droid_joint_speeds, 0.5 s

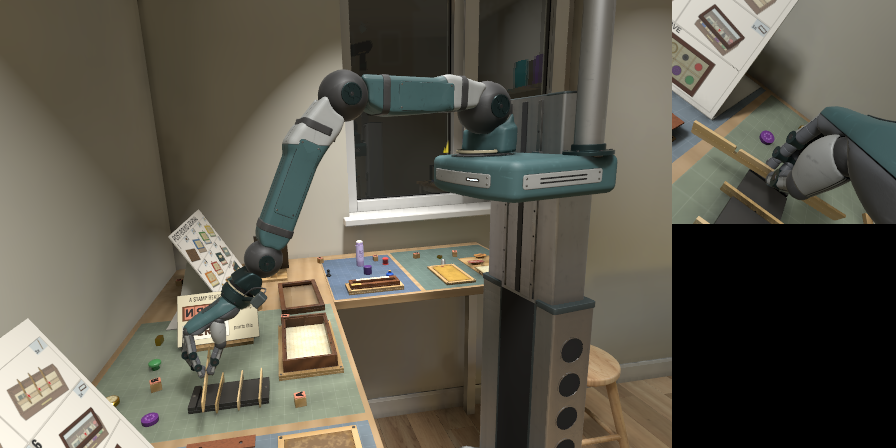R joints -5 78 76 -17 14, 715 79 78, 9 15 -98, 99 -10 7, 0, tips 15 38 124, 24 52 125, 6 53 125. Torso joints 881. Base. Camera 638 832 503, -25 -94 -21, -96 27 -5

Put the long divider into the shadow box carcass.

[-0.26, -0.27, 0.69, -0.41, -0.01, 1.00, 0.000, 0.000, 0.000, 0.000, 0.000, 0.000, 0.000, 0.000, 0.000, 0.000, 0.000, 0.000, 0.000]
